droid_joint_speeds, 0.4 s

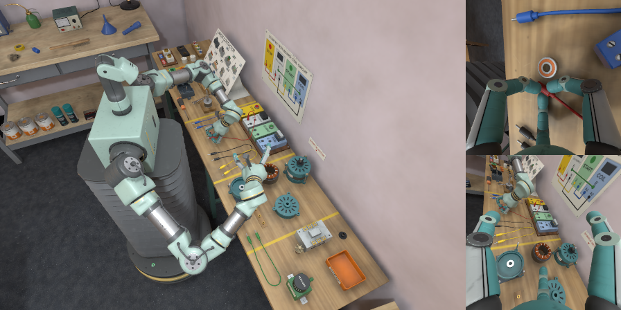R joints 46 43 -34 107 -94 72 -143, 503 -86 302, 15 93 -34, 97 -20 -11, 142, tips 0 -82 147, 71 41 147, -71 41 147. L joints 67 50 -102 99 -123 107 66, 317 312 6, -53 10 -84, 57 78 -27, 11, tips 0 15 132, 11 -6 130, -12 -8 132. Torso joints 419. Base. Camera 371 -786 1220, 4 62 -78, 100 -7 0

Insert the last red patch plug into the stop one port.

[0.00, 0.00, 0.00, 0.00, 0.00, 0.00, 0.00, 0.00, 0.000, 0.000, 0.000, 0.000, 0.000, 0.000, 0.000, 0.000, 0.000, 0.10, 0.03, 0.00, 0.07, 0.02, 0.09, -0.02, 1.00, 0.000, 0.000, 0.000, 0.003, -0.003, 0.004, -0.002, 0.003, -0.001, 0.000, 0.000, 0.000, 0.000]
